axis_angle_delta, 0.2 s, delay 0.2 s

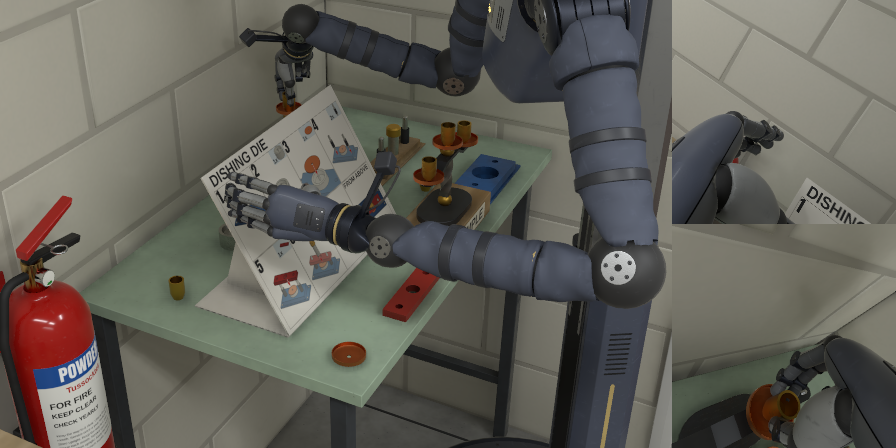R 445 -489 172, 1 0 -100, 15 -99 0, 17, tips 11 31 123, 23 62 124, 6 65 124, -10 41 57, -22 41 52. L 476 135 303, 36 -91 -18, -90 -30 -32, 96, tips 15 12 123, 21 -106 124, 4 -106 125, -13 -107 122, -28 -104 102. Base. Camera 447 1398 989, -5 -86 -51, -100 6 -2

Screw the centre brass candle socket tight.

right position: -0.1 -0.1 -0.5; rotation: 0.00 0.02 -1.00 25.5; gripper: 1.1; thumb: 0.1 0.1 -0.1; index: 0.0 0.0 -0.1; middle: 0.0 -0.1 0.0; ring: 0.0 0.1 0.0; little: 0.0 0.0 0.0
left position: 0.0 -0.2 0.0; rotation: 0.95 0.13 -0.28 0.1
base: 0.0 0.0 0.0
